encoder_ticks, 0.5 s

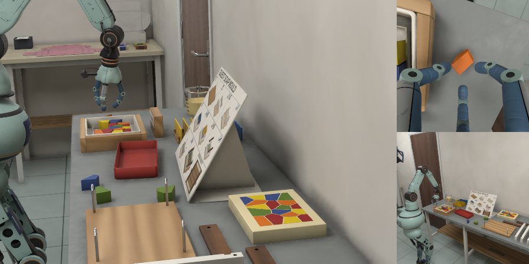R joints 4 26 122 16 36 -88, 368 9 79, -13 16 -98, 35 93 11, 45, tips 0 -31 146, 26 16 147, -27 16 146. Torso joints 308. Base. Camera 185 -2310 586, 21 94 -26, 97 -23 -3
2099,2344,3436,2227,2459,1051,45,0,-31,146,26,16,147,-27,16,146,308,0,0,2048

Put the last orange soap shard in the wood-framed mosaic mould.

2093,2387,3444,2251,2410,1034,46,0,-31,146,26,16,146,-27,16,146,308,0,0,2048
